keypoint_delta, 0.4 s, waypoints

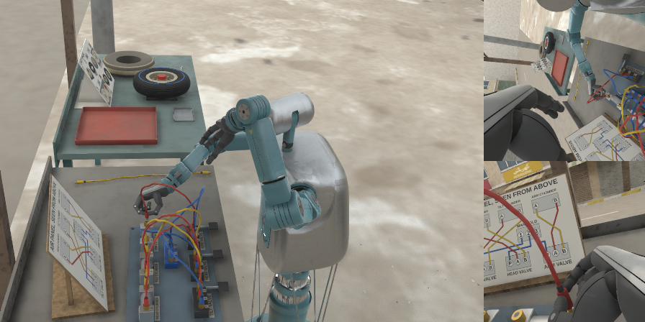R -273 1218 1705, -3 54 -84, -100 0 3, 2, tips 18 34 106, 19 58 107, 7 45 63. L -46 761 1394, -57 81 -13, 14 -6 -99, 96, tips 15 12 123, 21 -106 124, 4 -106 125. Base. Camera 2153, 3 49 87, 100 -7 0

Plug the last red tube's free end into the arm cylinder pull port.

R503516504485477488495475488t500507496i502492496m500500500 L498499500502501501502502501 B499500500
